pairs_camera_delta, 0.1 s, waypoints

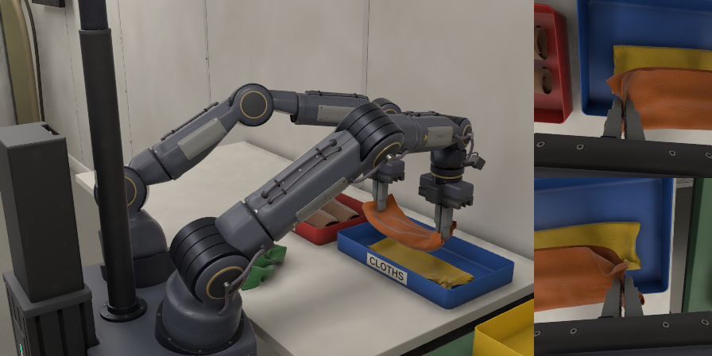R 383 116 1381, 2 95 32, 55 26 -79, 4. L 273 64 1538, 1 94 33, 55 27 -79, 4. Base. Camera 1504, -2 -94 -33

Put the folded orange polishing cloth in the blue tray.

R: position x=+14 y=+14 z=+10 rotation rx=+0.3 ry=+0.0 rz=+0.0 grip=+2 | L: position x=+13 y=+14 z=+9 rotation rx=+0.1 ry=+0.0 rz=-0.2 grip=+2 | base forward=+0 left=-1 turn_left=+0.0
